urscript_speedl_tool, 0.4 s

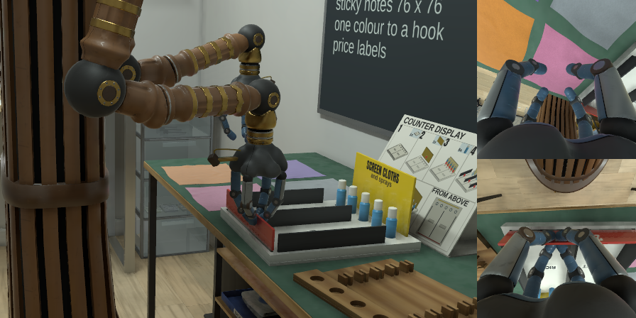R 61 476 1469, 0 100 5, 43 -4 90, 7, tips 0 -16 178, 13 -3 177, -1 10 178, -11 0 178. L 40 370 1925, 0 100 0, 100 0 9, 60, tips 0 40 179, 40 0 179, 0 -40 179, -40 0 179. Base. Camera 548, 1 23 97, 100 -4 0

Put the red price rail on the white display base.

speedl(in_tool([0.002, 0.003, 0.001, 0.01, -0.01, 0.00]), a=5) # right
rq_move(255) # right
set_thumb([0.000, 0.000, 0.000]) # right
set_index([0.000, 0.000, 0.000]) # right
set_middle([-0.002, 0.000, -0.002]) # right
set_ring([0.000, 0.000, 0.000]) # right
speedl(in_tool([0.000, 0.000, 0.000, 0.00, 0.00, 0.00]), a=5) # left
rq_move(176) # left
set_thumb([0.000, 0.000, 0.000]) # left
set_index([0.000, 0.000, 0.000]) # left
set_middle([0.000, 0.000, 0.000]) # left
set_ring([0.000, 0.000, 0.000]) # left
set_base([0.000, 0.000, 0.000])
